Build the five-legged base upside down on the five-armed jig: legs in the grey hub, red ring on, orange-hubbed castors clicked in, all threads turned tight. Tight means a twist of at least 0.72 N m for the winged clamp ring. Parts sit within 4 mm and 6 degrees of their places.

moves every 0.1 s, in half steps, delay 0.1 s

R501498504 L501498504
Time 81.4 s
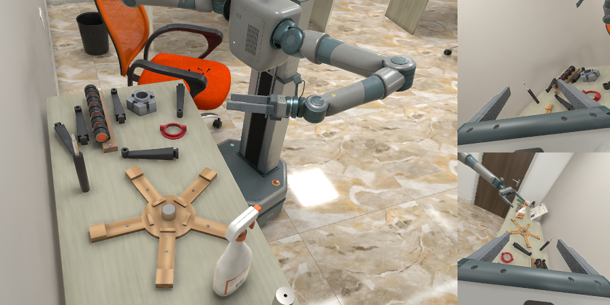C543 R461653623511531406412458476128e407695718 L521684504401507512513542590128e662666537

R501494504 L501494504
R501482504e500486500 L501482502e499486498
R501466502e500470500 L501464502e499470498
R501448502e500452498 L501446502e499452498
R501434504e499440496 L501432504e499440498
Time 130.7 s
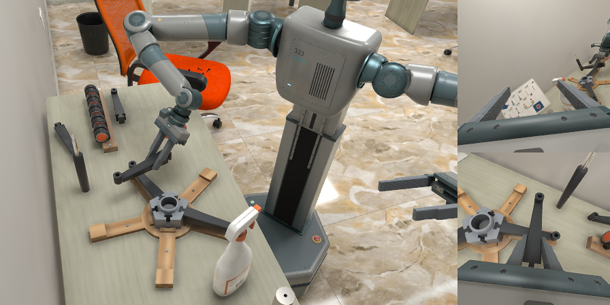C543 R461749486459582460430499572035e441667576 L610657389401507484489541590128e737639458

R542486378498450500500e507484426
R545486377498450500500e507480424
R546488379498448500500e510476422
R548490380498448500500
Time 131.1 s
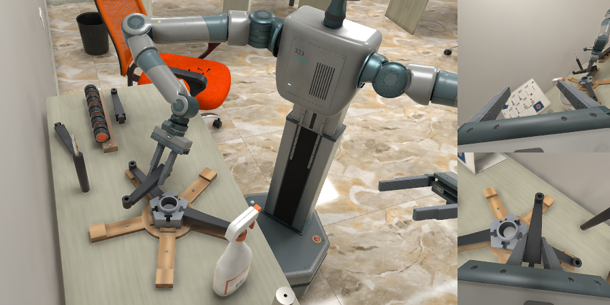C543 R468747466471582451413500550035e442665564 L610657388401507484489541590128e737638458

R546490379498448500500
R546494381500448500500
R542496380498450500500e525484409
R539500384498450500500e527480410
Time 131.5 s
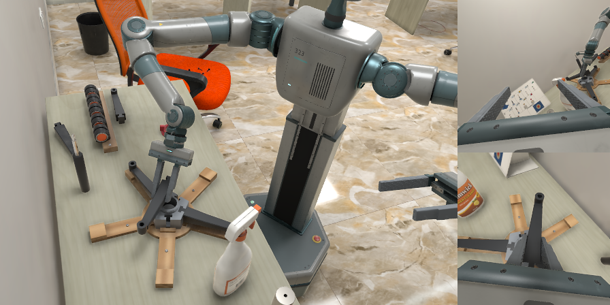C543 R475746446487582445403500523035e444662552 L610657388401507484489541590128e737638458

R535504393498454500500e528480414
R529508410498460500500
R520514439498472500500
R512522466
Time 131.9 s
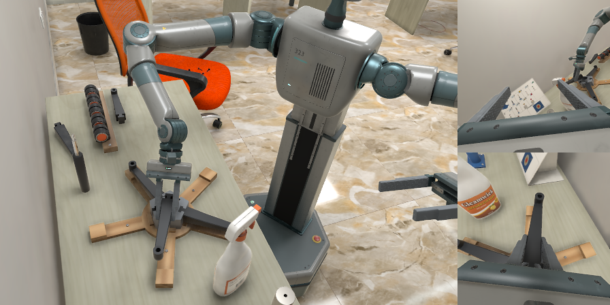C543 R480748429501582443400500499035e449659539 L610657388401507484489541590128e737638459

R505520487
hold
hold
hold
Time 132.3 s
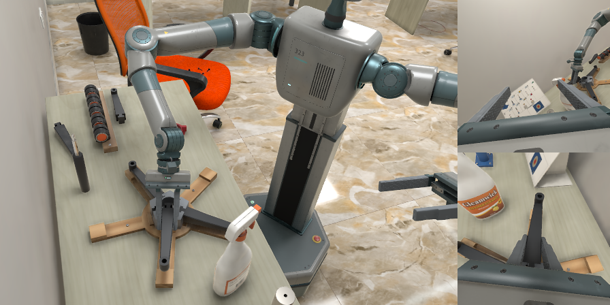C543 R481751426503582443400500494035e450661537 L610657388401507484489541590128e737638459

hold
R500502502502498500500
R498508500
R498514500
R498518501
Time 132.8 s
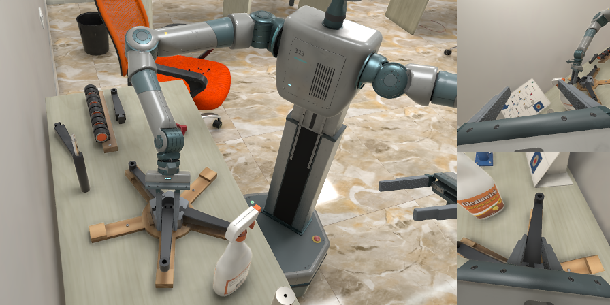C543 R481751426504582444400500494035e450661537 L610657388401507484489541590128e737638459

R499524504
R499530504
R499534504
R500534502
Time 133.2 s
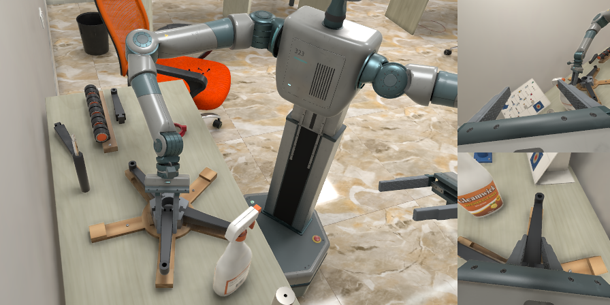C543 R481755426504583444400500493035e450663536 L610657388401507484489541590128e737638459

R500534502e507522489
R501536504e507520489
R499532504
R499528504
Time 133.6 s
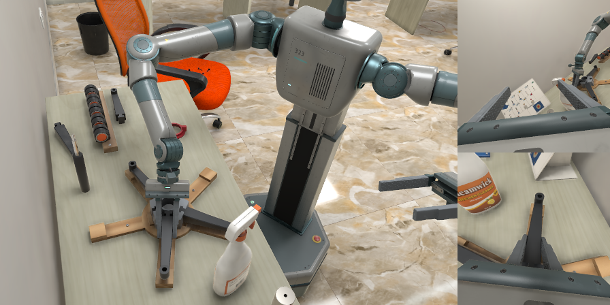C543 R481762426504583444400500493035e451668535 L610657388401507484489541590128e737638459

R499522504
R499516504
hold
hold
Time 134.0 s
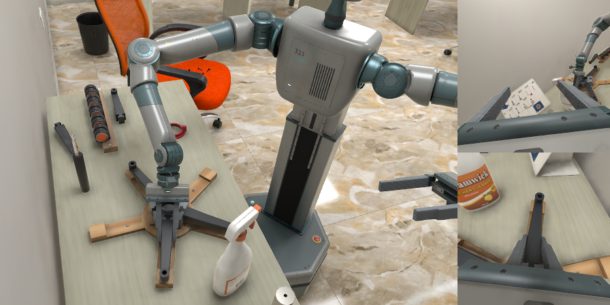C543 R481765426504582443400500493035e451670535 L610657388401507484489541590128e737638459

R501504504
hold
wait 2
R501504502502500500521
R501502502
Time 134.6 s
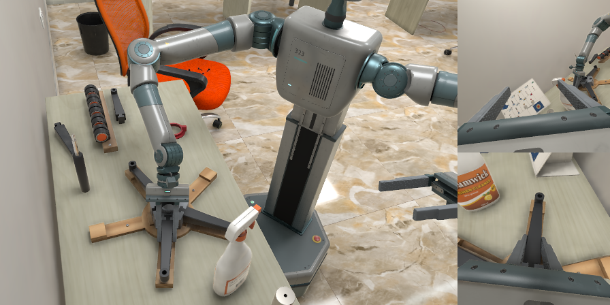C543 R481765426504582443400500493035e451670535 L610657388401507484489541590128e737639458

R500496502
R500490502
R499472504
R499452506500502500500
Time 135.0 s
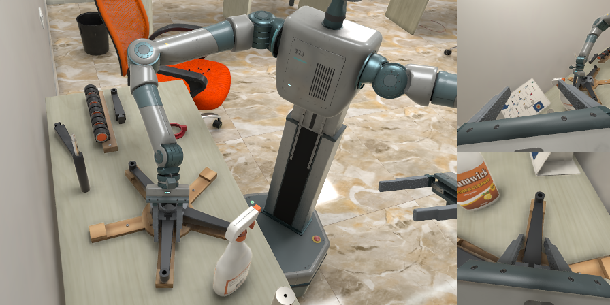C543 R481765426504583444400500493056e451670534 L610657388401507484489541590128e737638459

R488432518498514500500
R473424535498530501500e481468537
R454432555498542501500e475478556
R442446573496548501500e475486562
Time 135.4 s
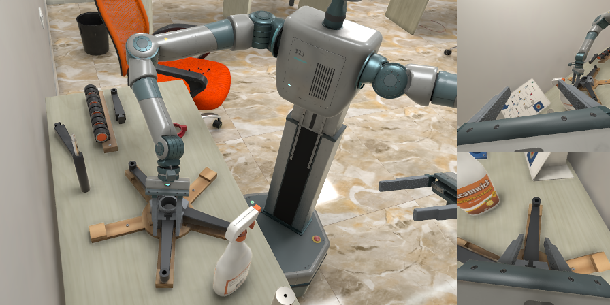C543 R479756429498583444400499502056e449665540 L610657388401507484489541590128e737638459

R433464585496552499500
R429476593496552501500
R429486594496554501500
R429490596498552501500e483514564
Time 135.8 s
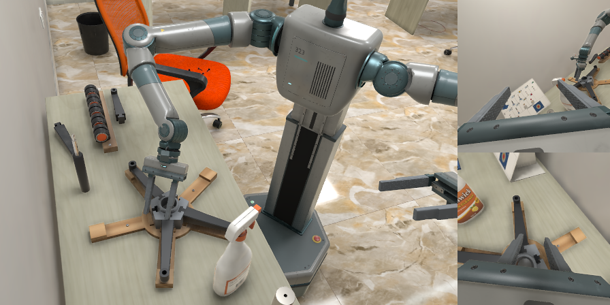C543 R469750441483581444404500529056e445665552 L610657389401507485489541590128e737638458

R430492599498554501500e487510558
R432496601498552501500e486504560
R435496602497554503500
R437500604497552503497
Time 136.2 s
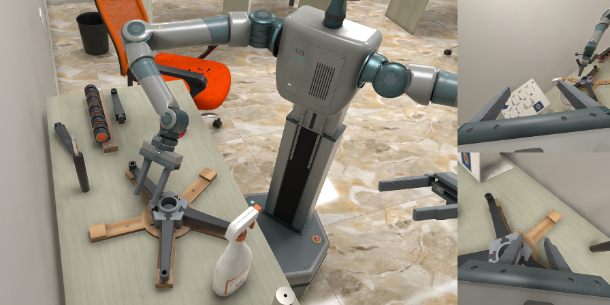C543 R459749454469580449415500553056e443666560 L610657388401507484489541590128e737638458

R438502607497554503500
R440502607497554503500e496512546
R444504608497554503500e496508544
R446504611499552504500
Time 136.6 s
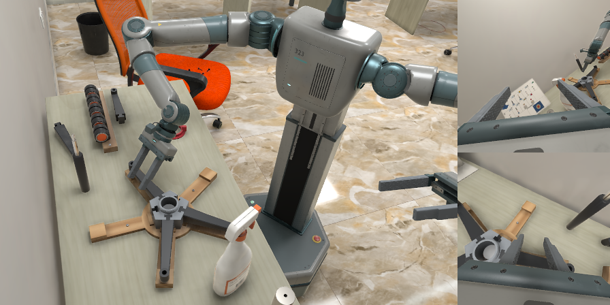C543 R448749473453579461436500577053e441669571 L610657389401507484489541590128e737639458

R450506612500552502500
R450506612499552504497
R451508614499554504500
R453508614499554504500e499506539
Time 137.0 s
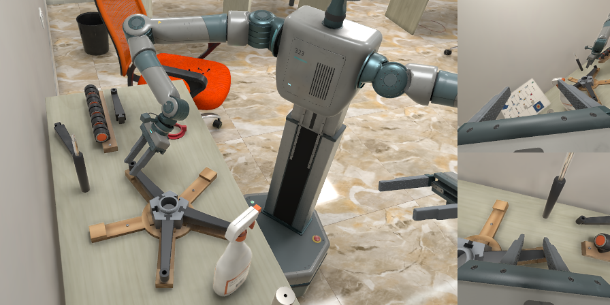C543 R441750488443578473457500590050e441670577 L610657388401507484489541590128e737638458

R455510615501554504500
R459510616501552504500
R461510616501552504500
R461510616501554504496
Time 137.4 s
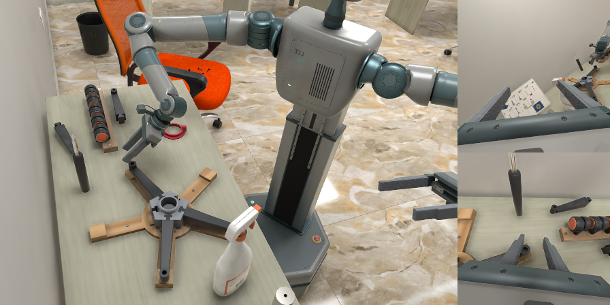C543 R433752508436577493488500599050e441672586 L610657388401507484489541590128e737639458

R461508616499554504500
R463508617501554504500e503500540
R465508617501554504500e503494542
R465508617501552504500
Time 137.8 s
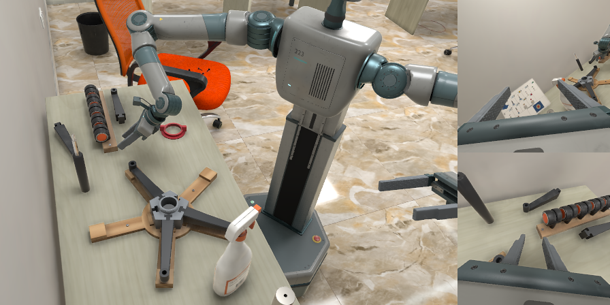C543 R427753526435575512518500598046e442672593 L610657389401507484489541590128e737639458

R467508618501552502500
R467506618501552502500
R469506616501554502500
R469504616503554503500
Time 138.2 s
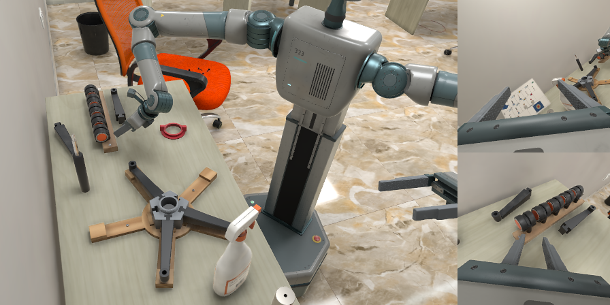C543 R422755544440574530545500589046e443672601 L610657389401507484489541590128e737639458

R470504614503554503500
R471502616503552503500
R472502615503552503500
R473500615503552503500
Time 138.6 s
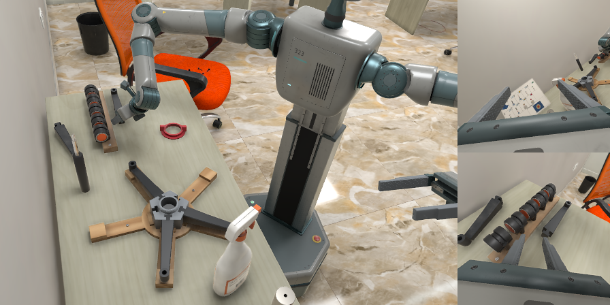C543 R417756559449573545566500575046e444671606 L610657389401507484489541590128e737639458

R474500613503552503500
R474498611503552503500
R477496601501548502500
R481498590501542502500
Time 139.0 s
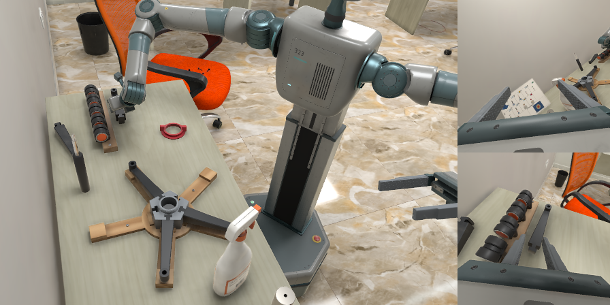C543 R412756579465571561586499550046e446670615 L610657389401507484489541590128e737639458

R487506565501530502500
R493516539
R498516518
hold
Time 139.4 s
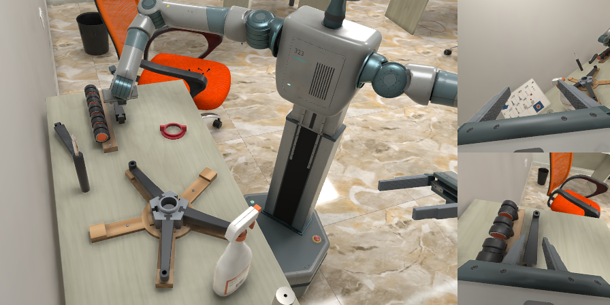C543 R410757589475571566593500536046e447670617 L610657389401507484489541590128e736639458

R501502502500502500500
hold
hold
hold
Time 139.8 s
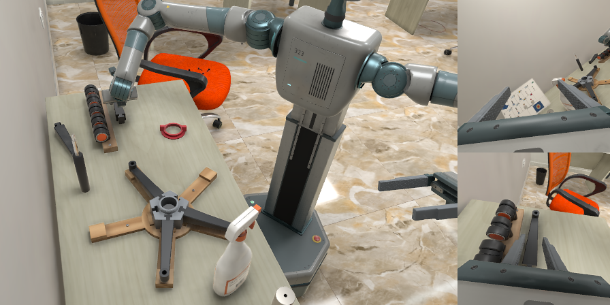C543 R410758590475571566594500535046e447670617 L610657389401507484489541590128e736639458

R500508500
R499520498e494502482
R499536498
R499548498
R500550500
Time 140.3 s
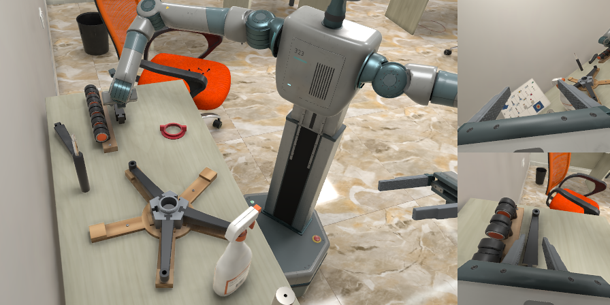C543 R410762589476571566594500535046e446671614 L610657389401507484489541590128e736639458

R501546502
R501536502
R501526502
hold
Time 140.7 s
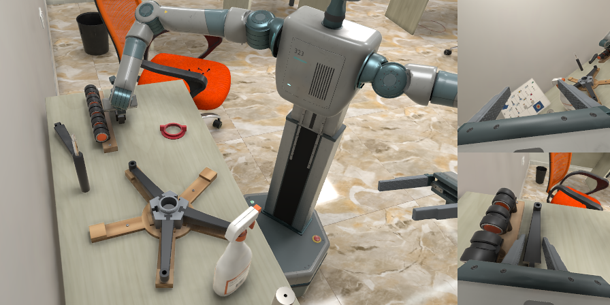C543 R410769589476571567594500535046e446673612 L610657389401507484489541590128e737639458

hold
hold
R502500500500500500460
R502500500500500500460
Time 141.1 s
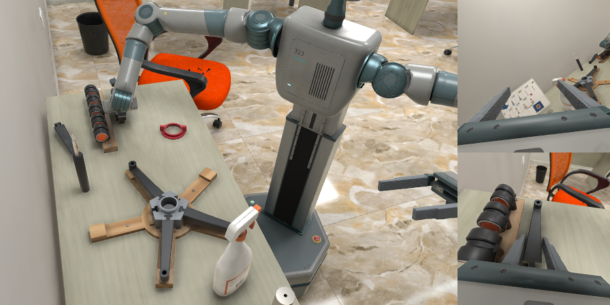C543 R410770589476571567594500535043e446674611 L610657389401507484489541590128e737639458

R502500500500500500490
R502500500500500500490
R502496500500498500490
R500480500500496502500
R501456496500492502500
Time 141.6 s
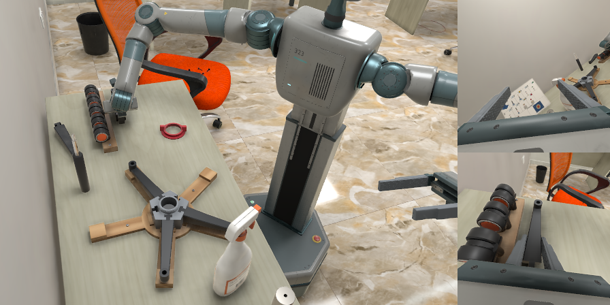C543 R410770589475571566594500535037e446674611 L610657389401507484489541590128e736639458

R507422485500480500500
R518398467500468500500
R534398440500458500500
R548410415500454500500
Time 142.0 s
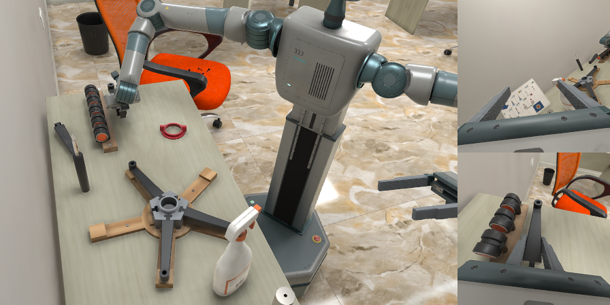C543 R412757585466571561588500548037e447669618 L610657389401507484489541590128e737639458

R560434393502452500500
R565454379502452500500e481504440
R563470369502450500500e477508421
R560476366500452500500e478510411
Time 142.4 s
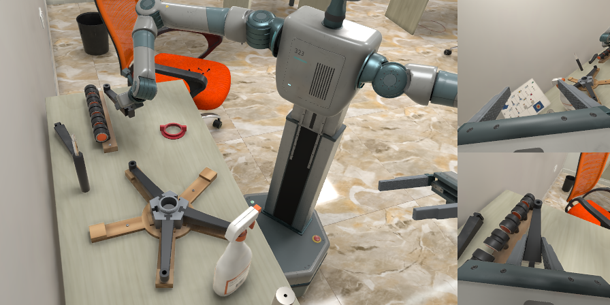C543 R421748566450570551572500570037e445669611 L610657389401507484489541590128e736639458

R557480361500450500500e479512403
R555482361500452500500e481510397
R551484358500450500500
R550484355500450498500
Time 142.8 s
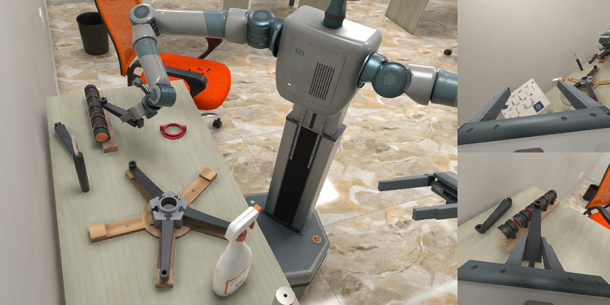C543 R430745544439570536550500586037e442671595 L610657389401507484489541590128e737639458

R546484353500450500500
R546484353498450500500e496496392
R544486352498450500500e499478389
R542484352498450500500e503470390
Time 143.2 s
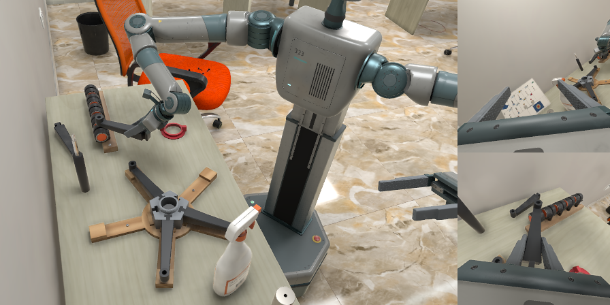C543 R437743521431570518525500597037e441671578 L610657388401507484489541590128e737639458

R542484352500450500500e509476391
R540486351500452500500e510484402
R541486349500450500500e512488411
R539486349500450500500e515488415
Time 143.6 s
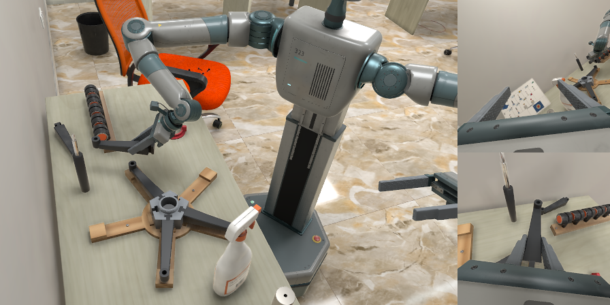C543 R443741497429571500499499600037e442668562 L610657388401507484489541590128e737639458

R537484348498450500500e518486420
R535484348498452500500e520484422
R531486349498456500500e521486425
R526490350498464500500e527490418
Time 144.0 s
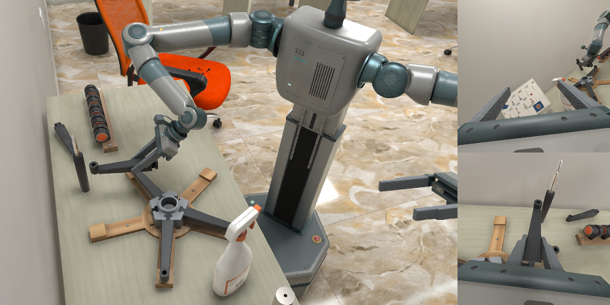C543 R449739472432571481473499596037e445665549 L610657388401507484489541590128e737638458

R524500354498476500500e536502406
R519514363e544514399
R515538389e543528409
R510556420e539536427
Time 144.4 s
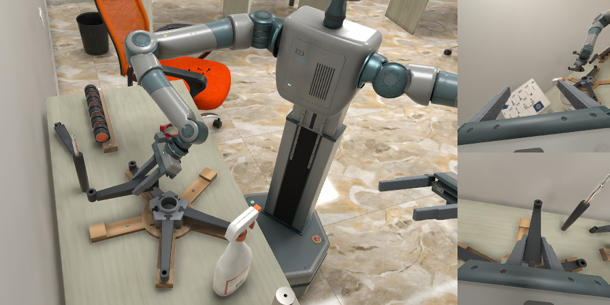C543 R452741450434571475463499593037e451666534 L610657388401507484489541590128e737638459

R506560454e526540457
R502552482e518536473
R501534496
hold
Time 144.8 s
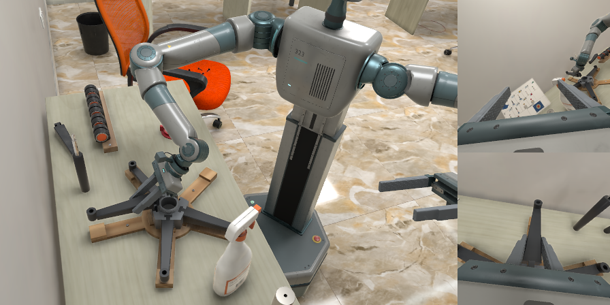C543 R453749444434571474463500593037e455671529 L610657388401507484489541590128e737638459

R499506504
hold
hold
hold
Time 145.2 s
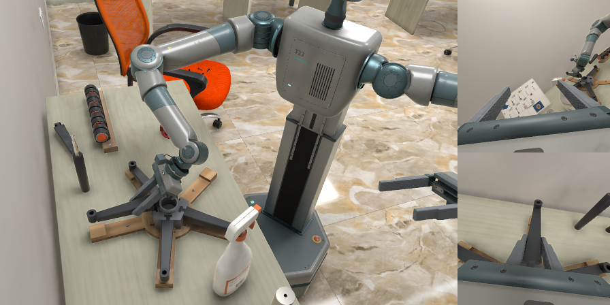C543 R453750444434571474463500593037e455672529 L610657388401507484489541590128e737639459

hold
hold
R499498504
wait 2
R498502501
R496508501
R496516499
R498522501
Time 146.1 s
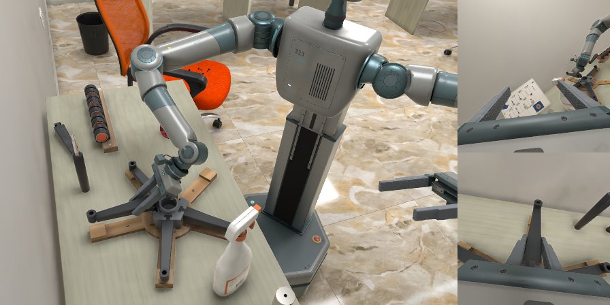C543 R453751444434571474463500593037e455672529 L610657388401507484489541590128e737639459

R500528502
R500534502
R500538502
R500540502
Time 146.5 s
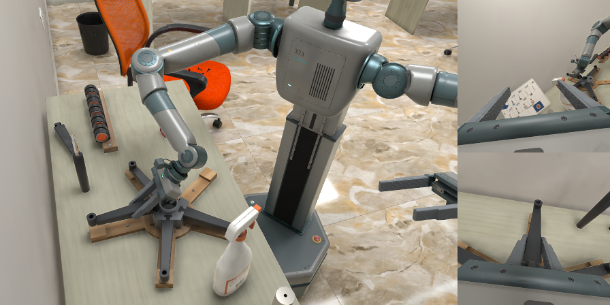C543 R453756443434571474463500593037e456676528 L610657388401507484489541590128e737639459

R499540504
R499538504
R499530504500500500500
R499520504
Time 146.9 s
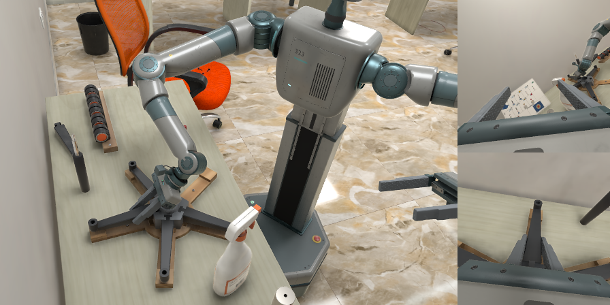C543 R453762443434571474463500593037e457680528 L610657388401507484489541590128e737639459

R499512504
hold
hold
hold
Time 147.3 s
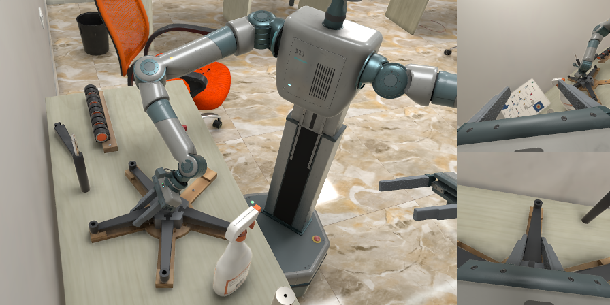C543 R453764443434570474463500593037e457681527 L610657388401507484489541590128e737639459

R499504504500500500520
R499502504
R500498502
R500488502e501490494
